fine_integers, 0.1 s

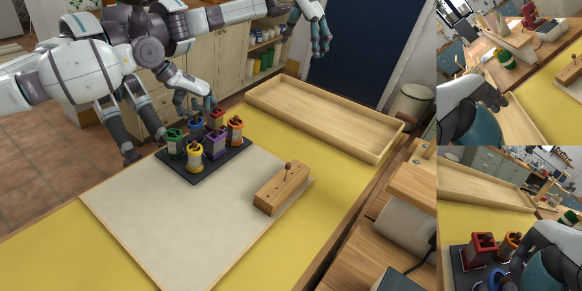R 598 -57 125, 5 4 -100, 62 78 6, 9, tips 23 36 133, 26 76 135, 9 56 80. L 674 323 295, 0 0 -100, -100 4 0, 119, tips 21 14 152, 30 -130 154, 6 -130 154. Camera 1202 -523 651, -56 52 -64, 66 75 4
59847,-5740,12468,10295,29290,823,944,2336,3623,13278,2640,7631,13509,874,5584,7982,67377,32252,29522,-21735,22655,5,11900,2149,1362,15191,2992,-12959,15360,582,-13011,15448

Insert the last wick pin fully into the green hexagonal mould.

63093,-5069,14967,10305,29302,803,1759,2436,3223,13277,2586,8467,13507,874,5384,8882,67369,32294,29507,-21736,22656,2,11900,2149,1362,15191,2991,-12958,15360,582,-13010,15448
